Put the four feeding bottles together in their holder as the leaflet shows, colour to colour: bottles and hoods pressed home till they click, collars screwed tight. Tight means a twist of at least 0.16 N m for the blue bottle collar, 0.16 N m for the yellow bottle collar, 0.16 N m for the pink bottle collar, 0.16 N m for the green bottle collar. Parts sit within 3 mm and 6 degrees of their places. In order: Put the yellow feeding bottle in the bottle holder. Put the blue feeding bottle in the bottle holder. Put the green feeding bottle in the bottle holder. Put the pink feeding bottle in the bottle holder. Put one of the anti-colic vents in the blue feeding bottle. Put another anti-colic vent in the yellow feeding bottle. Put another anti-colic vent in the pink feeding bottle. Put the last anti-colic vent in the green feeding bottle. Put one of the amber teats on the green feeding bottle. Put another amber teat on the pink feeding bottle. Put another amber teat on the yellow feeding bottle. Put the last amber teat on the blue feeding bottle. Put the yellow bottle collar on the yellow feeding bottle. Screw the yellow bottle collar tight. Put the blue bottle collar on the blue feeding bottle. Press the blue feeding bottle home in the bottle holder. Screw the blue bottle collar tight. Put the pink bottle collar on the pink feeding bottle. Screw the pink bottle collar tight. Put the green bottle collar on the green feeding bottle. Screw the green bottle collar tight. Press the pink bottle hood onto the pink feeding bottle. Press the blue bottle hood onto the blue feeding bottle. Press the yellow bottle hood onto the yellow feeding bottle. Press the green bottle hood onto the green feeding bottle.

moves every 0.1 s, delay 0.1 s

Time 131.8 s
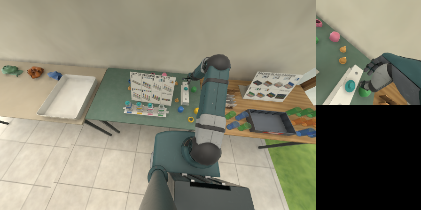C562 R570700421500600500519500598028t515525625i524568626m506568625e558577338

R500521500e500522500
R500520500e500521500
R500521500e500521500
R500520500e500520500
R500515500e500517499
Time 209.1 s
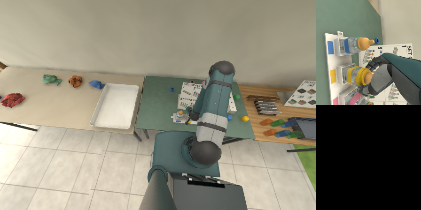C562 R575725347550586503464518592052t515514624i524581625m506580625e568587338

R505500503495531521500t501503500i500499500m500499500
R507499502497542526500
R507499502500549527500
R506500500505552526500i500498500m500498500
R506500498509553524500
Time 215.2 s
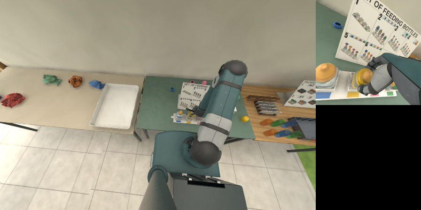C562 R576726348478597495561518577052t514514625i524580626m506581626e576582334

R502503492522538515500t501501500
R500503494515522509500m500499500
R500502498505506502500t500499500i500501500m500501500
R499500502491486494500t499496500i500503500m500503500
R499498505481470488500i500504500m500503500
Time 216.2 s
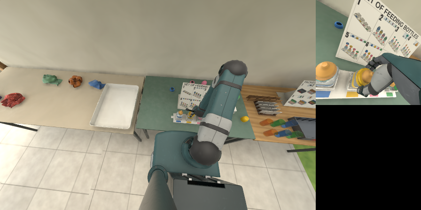C562 R576726347489598486545517588059t514510625i524584626m506585626e575581334

R493500500497449474500
R493501498502454473500
R494502497505461475500t500504500i500496500m500495500
R496502497503477484500m500495500
R499501498501494496500t500504500i500496500m500494500
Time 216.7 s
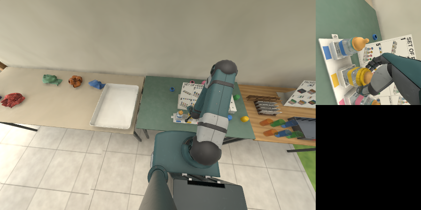C562 R575726348546589499470517594058t515510625i524584626m506583626e568586338

R502500501498514510500t500504500i500495500m500494500
R505500503496531521500t500499500i500500499m500499500
R506499503497543527500t501503500i499499500m500498499
R507499502500549527500
R507500499504551526500m500497499
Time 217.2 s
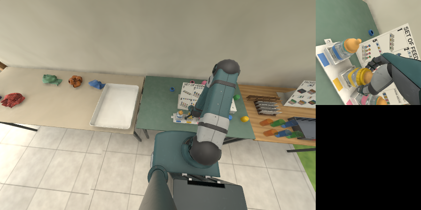C562 R575726348524596485497517599053t515512625i524581625m506580626e571582336

R506500498508552524500i500498500
R505501495513553522500
R504502493518551520500
R503503492521546518500
R502503492522538515500t501502500m500497500
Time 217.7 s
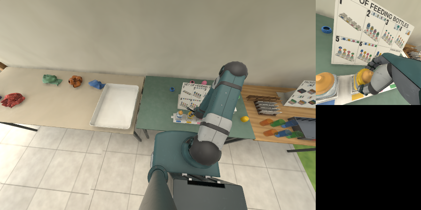C562 R576726348472596507573517566051t515514625i524580626m507581625e577584334

R501502494515523509500t500501500i500499500m500499500
Rt500499500i500501500m500501500
Rt500497500i500504500m500502500
R500501499t500496500m500503500
Rt500497500
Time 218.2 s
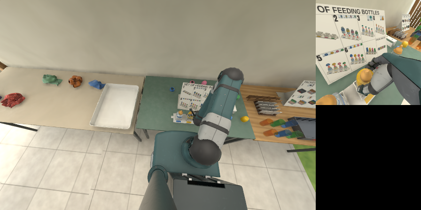C562 R576726347466586538590518540054t515512625i524581626m507583626e580593335

R500500500498498499500i500502500m500501500
R500498503490485494500i500501500
R499496506481470488500
R498496507479458483500m499499500
R497498506480451481500
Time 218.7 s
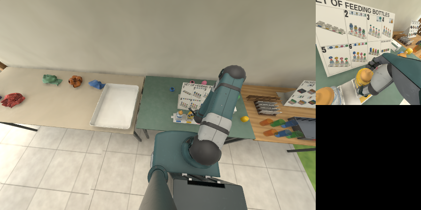C562 R576726347468593518581517556060t515510625i524584626m507585626e579587334

R496499505484449479500
R494499503489448478500
R493499501494448476500
R492500500497449474500
R493501498501454473500
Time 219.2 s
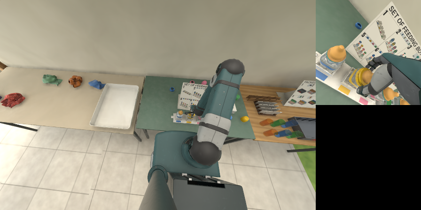C562 R576726347513597482512517598059t515510625i524584626m506584626e572581335

R494502496504461474500t500504500i500496500m500495500
R496502497504477484500
R499502499502492494500i500496500m500494500
R500501500t500504500i500501500m500499500
Rt500499500
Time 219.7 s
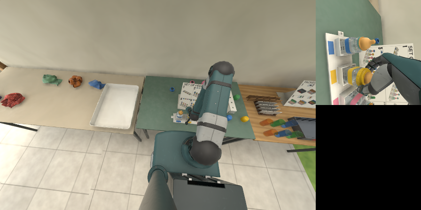C562 R575726347550586503464518591052t515513625i524581626m506579626e568587339

Rt500502499i500498499m500497499
R500500500500502501500
R502500501499509507500t500503500
R503500502498519513500
R504499502499529519500t502503500
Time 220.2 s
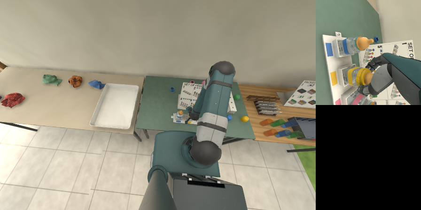C562 R575726347545589498471517594051t514513624i524580625m506578625e568587338

R505499502501537523500
R505499501503540522500
R506499500505538520500
R504500499506532516500
R503500498506524511500
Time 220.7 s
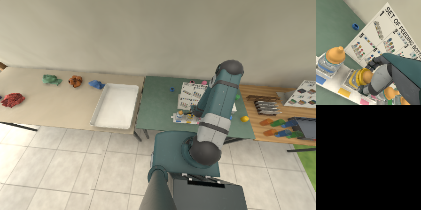C562 R576726348502599487530512595052t514513624i524579625m506579625e573583335

R502500498504513505500
hold
hold
R501501499501503501500t503505500i499498500m500496499
R502501499502507503500t503509499i499496500m500494499
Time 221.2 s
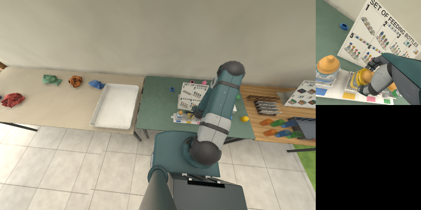C562 R576726348493599492544510589051t514513624i524580625m506579625e575583335

R502501499504513506500t503512499i499495500m500493499
R503502498506518508500t503512499
R503502497508522510500t504513499i500495500m499492499
R503502496509523511500
R503502497508519509500
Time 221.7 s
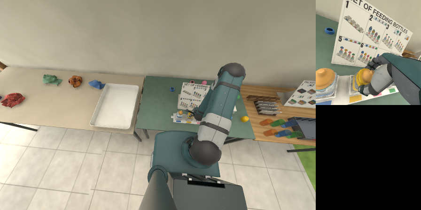C562 R576726348479598507567509574050t513514624i524578625m506579625e577586335

R502502497506514506500
R502502498504508504500
Rt507512499
hold
hold
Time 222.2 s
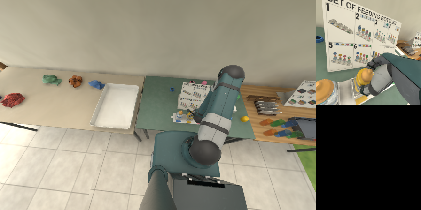C562 R576726347473595518577510562050t512514624i525578626m506579626e578589335

R501501499498498499500
R501501500497495498500t506509500i499496500m500493499
R501501500497496498500t501503500i500499500m500498500
R501500500t499499500i500501500m500501500
Rt498497500i500503500m500504500
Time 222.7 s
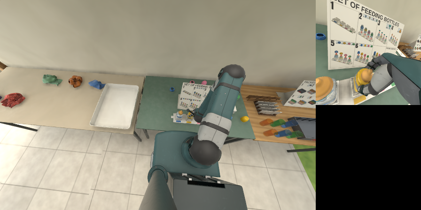C562 R576726347475596514574510566051t514513624i525579626m506579626e578588335

R500499499t499496500i500505500m500505500
Rt500495500i500506500m500506500
Rt501497500i499504500m500503500
Rt502499500
hold
R500498501
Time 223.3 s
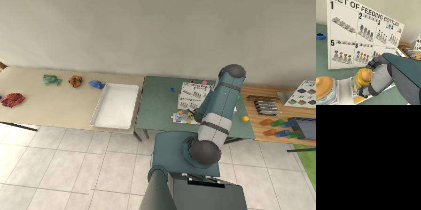C562 R576726347475596514575510566063t514508624i524585626m506586626e578587334

R500490501500499500500
R498479503500498499500
R492465510499492498500
R485457517497486496500t500502500m500499500
R477459528495478493500t500501500
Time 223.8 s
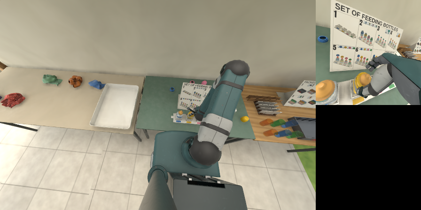C562 R575718349476596512571509569063t515508624i524585626m506586626e575578332

R471466537495472491500
R468475543496469489500
R467483546497469489500
R466490550498470488500
R466495554499470488500
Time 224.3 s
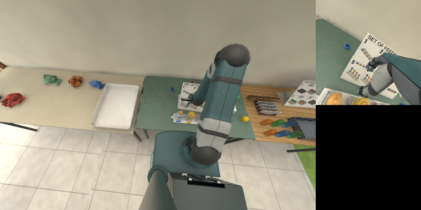C562 R562702367491600496532507595061t515509624i524585626m506585626e558561327

R467499558501471487500
R468502559502473488500
R471506561503476488500
R474511561505478489500
R478518560506481490500
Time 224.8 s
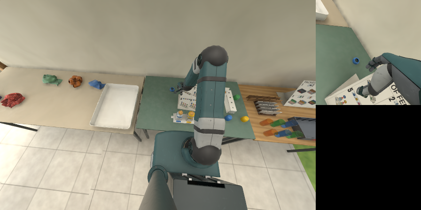C562 R547701397516599498482504598061t515509624i524585626m506585626e546568334

R482524558506484491500
R486533555505487492500
R489541550505490493500
R493550541505493495500
R496556532505495496500
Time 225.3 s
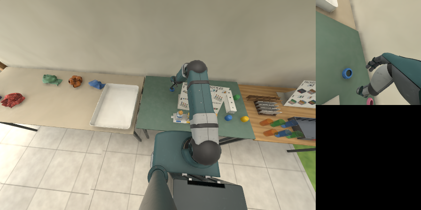C562 R539715428531594513456502590061t515509624i524585626m506585626e540593344

R498559521504497498500
R499556511503498499500
R499545504
R499532500
R500517499
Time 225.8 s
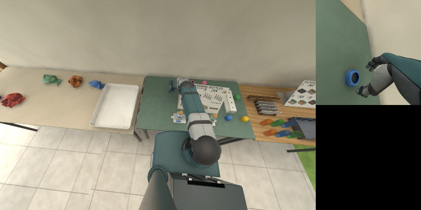C562 R538742438534592518451501587061t515509624i524585626m506585626e539629344

hold
hold
R500501500500500500500
hold
hold
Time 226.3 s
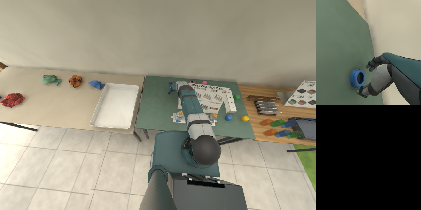C562 R538747438534592519451500587061t515509624i524585626m506585626e539634343

R501507500
R502513499
R501516499
R500513500t500505500i500496500m500495500
R500509500
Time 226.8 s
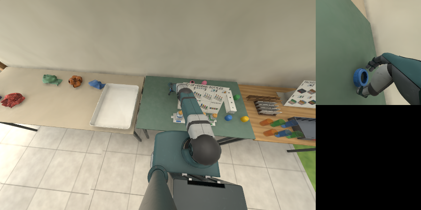C562 R538751438534592519451500587061t515509624i524585626m506585626e540640341

R500504500t500505500i500496500m500495500
Rt500504500i500495500m500494500
Rt500504500i500495500m500499500
Rt500499500i500495500
Rt500502500i500499500m500497499
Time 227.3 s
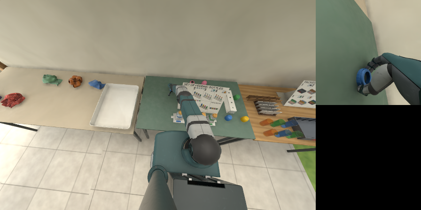C562 R538754438534592519451500587051t515513625i524579626m506579626e540644339

Rt501506500i500499500m500495499
Rm500497499
Rt501507499i500498499m500497499
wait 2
R499487497t500505500
R497473492
R491462481500498500500
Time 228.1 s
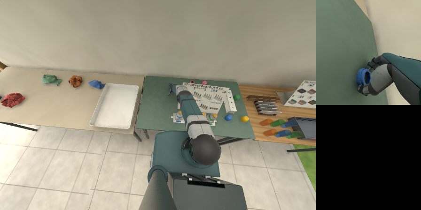C562 R538752437534592519451500587050t515514624i524579625m506578625e540641341

R487460467
R486459455499497500500
R489462448499497500500
R493466443
R498469441499499500500
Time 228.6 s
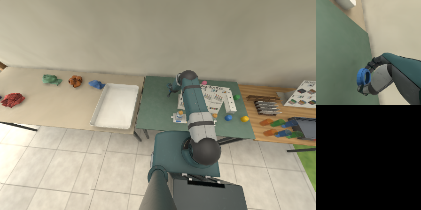C562 R532732420533592521447499585050t515514625i524579625m506578625e536604345

R503471440
R508472440
R513473440499502500500
R517475441499503500500
R521477441499504500500
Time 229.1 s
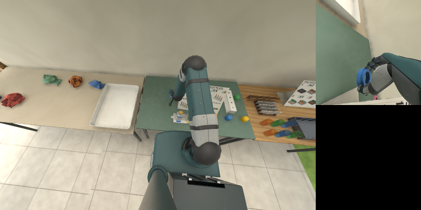C562 R534716388533592522447499585050t515514625i524579625m506578625e536580340

R523480440499505500500
R524487442499506500500
R523494445499506500500
R519506456499505499500
R514517469499504499500
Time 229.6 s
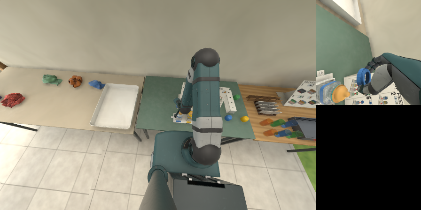C562 R544707358534592518455499589050t515514625i524579625m506578625e543570335

R509524484
R504525494
R502516498
R501506499
hold
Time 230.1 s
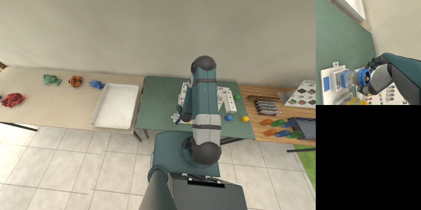C562 R548717349535592516458500591050t515514625i524579625m506578625e546582341

hold
R501504500503496497500
R501509500506493493500
R501512499505494494500
R501513499
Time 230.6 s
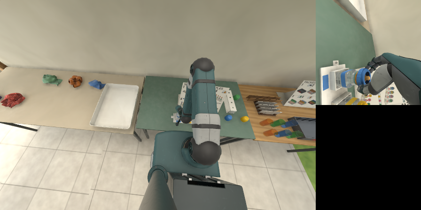C562 R549719349539590522453499588050t515514625i524579625m506578625e546587342

R500511500501499499500
R500507500
R500504500
hold
hold
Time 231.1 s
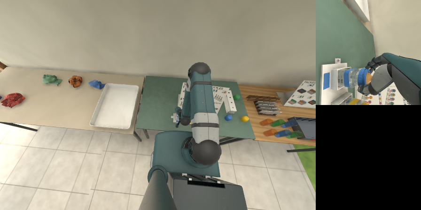C562 R549724350541588525451498587049t514514624i524579625m506577625e546593344

hold
R500494500t502506499i499497500m500498500
R500487500
R499485499
R499487498
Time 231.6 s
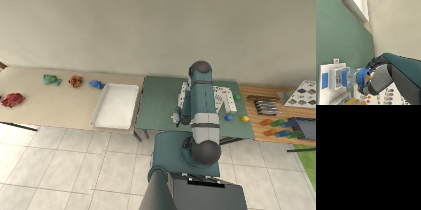C562 R549721349541588525451498587049t515514624i524579625m506578625e546590343

R499492499
hold
hold
hold
R500504499504496496500
R500509499507493493500
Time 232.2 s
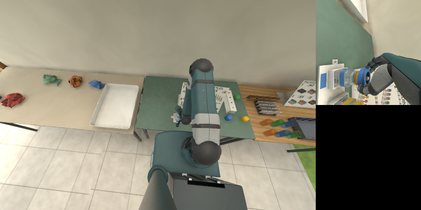C562 R548718349540588525451498587049t515514624i524579625m506578625e546587342

R500513499507494494500
R501514499504497496500
R501511499
R500508500
hold
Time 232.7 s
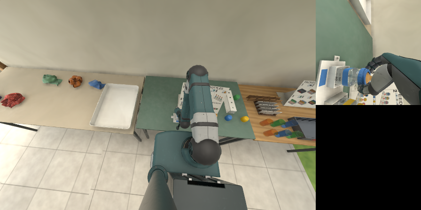C562 R549723349545582536444495583049t515514624i524579625m506578625e545599345

hold
hold
R501500501494507507500t500505500
R503500503488514514500t500504500i500497500
R504500504485523521500
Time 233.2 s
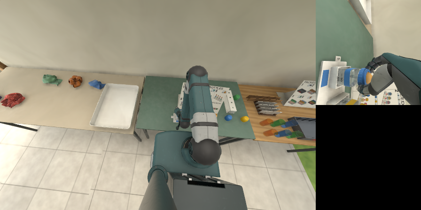C562 R549724349545583534445495583049t515514624i524579625m506578625e546597345

R505499504485531526500
R505500503487536527500i499498500
R506501501491538526500t500504500
R506500500495540526500
R506500498499543526500
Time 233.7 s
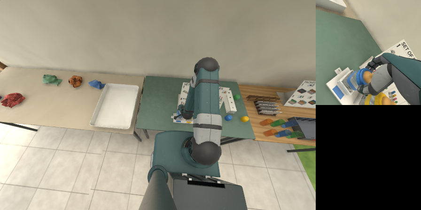C562 R549724350508600496500504600051t515514624i523579625m506579625e551584341

R506501496503545527500
R506502495507545527500
R504502495510539523500
R503503495510531519500t500503500i500499500m500497500
R502503496506518511500t500501500m500499500
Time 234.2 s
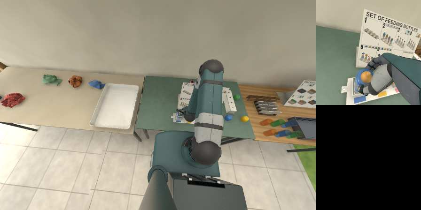C562 R550724349463591516567515573050t515514624i523579625m506579625e557588342

R501503498501504502500t500499500i500502500m500501500
R499501502493485491500t500497500i500504500m500503500
R497498505485469483500t499497500i500504500m500504500
R496497506484458478500i500503500
R495497505487451476500i500502500
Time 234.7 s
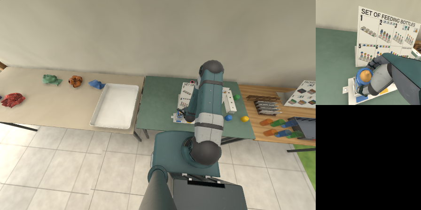C562 R550725349465593508563517576057t515510624i523582626m507582625e557586341

R494498503491448475500
R494499502495447475500
R493500500500448475500
R493500497505449474500
R494501495509454474500t501500500
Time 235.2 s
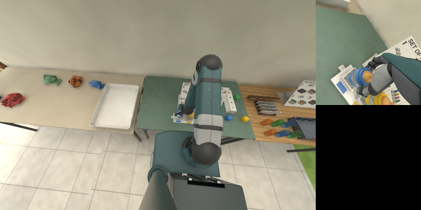C562 R550724350517597486484517597059t515509624i523584626m507584625e550580340

R495502495511461477500t501505500i500495500m500495500
R497502497508477485500
R499501499503494496500t500505500i500495500m500495500
R502500502495514509500t500499500i501500500m500495500
R504500504489531519500t500502500i500499500m500499500
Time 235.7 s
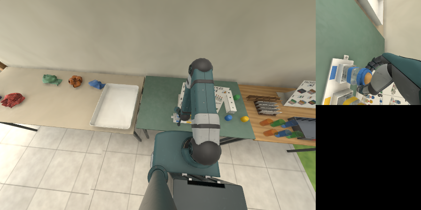C562 R549724349547587516440518578052t515513624i523580626m507580625e545586342

R505500504489543525500t501504500
R505499504493549526500t501506500i500498500
R506499502498552526500t502505500m500499500
R507500500502553525500t502504500
R507501497506552525500t502503500m500498500
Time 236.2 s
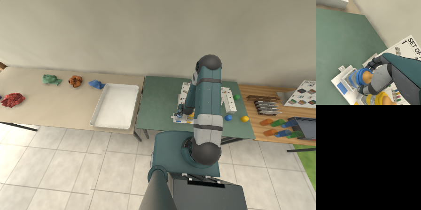C562 R549724350504598483503517599052t514513625i524580626m507580625e551580339

R506502495510551525500
R504502494515546523500
R504502494517538521500t501502500
R502502496512523513500t500501500i500499500m500499500
R501502498504506503500t500499500i500502500m500501500
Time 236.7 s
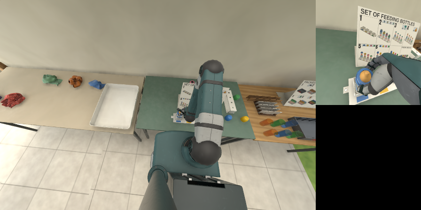C562 R550724349459589520572518568052t515513625i524580626m507580626e558589342

R499500502493486492500t500497500i500504500m500503500
R498498505485470483500t500497500i500504500m500503500
R496497506484458478500
R495497505487451476500t500499500
R494498504491448475500m500501500
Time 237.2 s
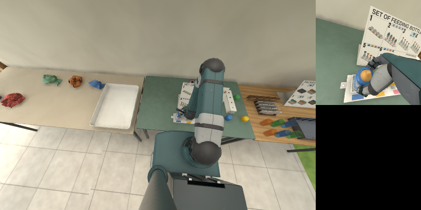C562 R550725349472596498551517585058t515510625i524584626m507583626e556584340

R493499502495447475500
R493500499500448475500
R493500497505449474500
R494501495509454474500
R496502495511461477500
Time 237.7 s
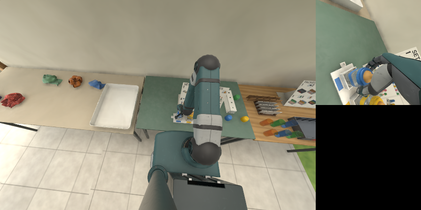C562 R549724349529595493468517593059t515509625i524584626m507584626e548581340

R497501497508477485500
hold
hold
R500500500500500500500
hold
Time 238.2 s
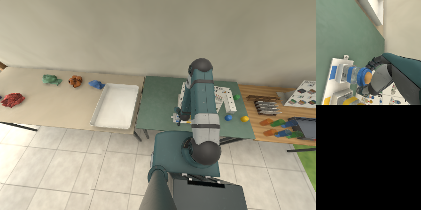C562 R549724349548586517439518577059t515509625i524584626m507584626e545586342

Rt500494500i500506500m500506500
Rt500491500i500509500m500509500
hold
R500499500
hold
hold
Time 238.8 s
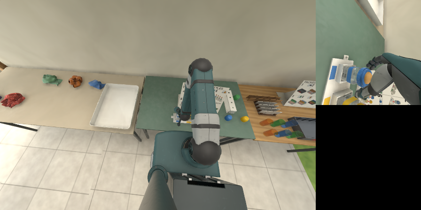C562 R549724349547586517439518577077t515501625i524593626m507593626e545586342

R500500500500501501500
R501502500499506504500
R502505501498513509500
R503507502498521513500
R503509503498526517500
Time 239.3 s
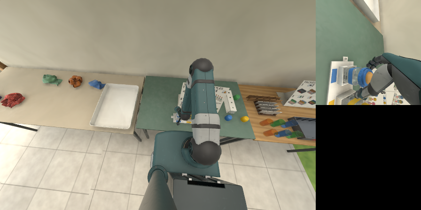C562 R549726349542590509449515585077t515500625i524593626m507593626e545586342

R503509502499529518500
R503509501501529518500
R504510500503529517500
R504510500505527516500
R503508500505520513500
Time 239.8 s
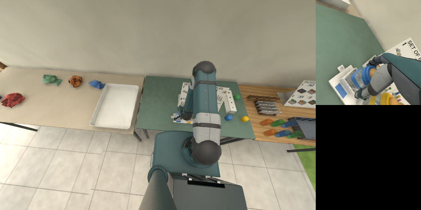C562 R550731349511599497495504600077t515500625i524593626m507593626e551591343

R502505500504513508500t500504500i500497500m500495500
R501503499502507504500
Rt500504500i500496500m500495500
R500501500500500500500t500504500i500496500m500495500
Rt500504500m500495500
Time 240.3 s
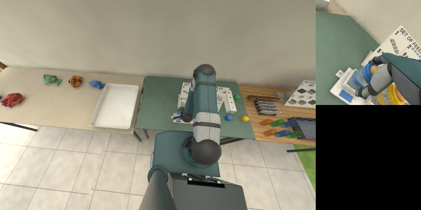C562 R550733349500600500513500599069t515504625i524589626m507588626e553596344

Rt500504500i500496500m500495500
Rt500504500i500496500m500495500
Rt500504500i500496500m500495500
Rt500504500i500496500m500494500
Rt500504500i500495500m500494500
